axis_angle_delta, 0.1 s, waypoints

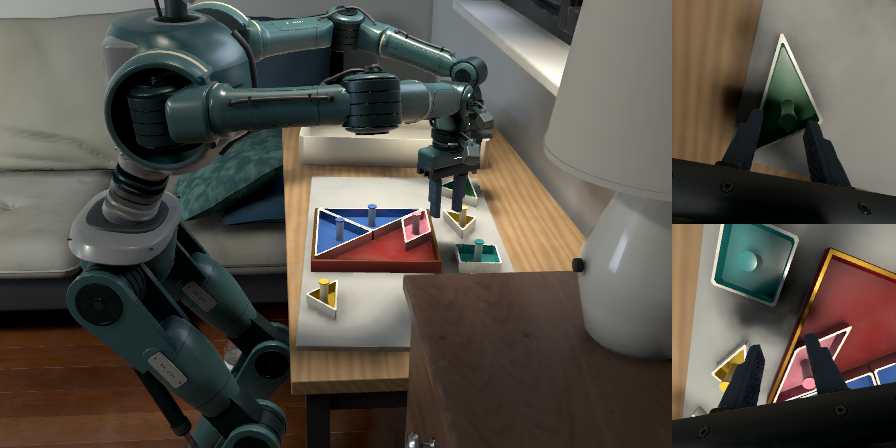R 508 2 96, 1 0 -100, -84 -55 0, 41. L 569 273 74, 0 -1 -100, -99 -11 0, 41. Base. Camera 340 -1382 695, -2 91 -42, 100 3 1

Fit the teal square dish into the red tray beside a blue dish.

right position: 5.4 -5.3 -0.7; rotation: -0.36 -0.02 0.93 1.4
left position: 0.0 0.0 0.0; rotation: -0.10 -0.48 0.87 0.5
base: 0.0 0.0 0.0
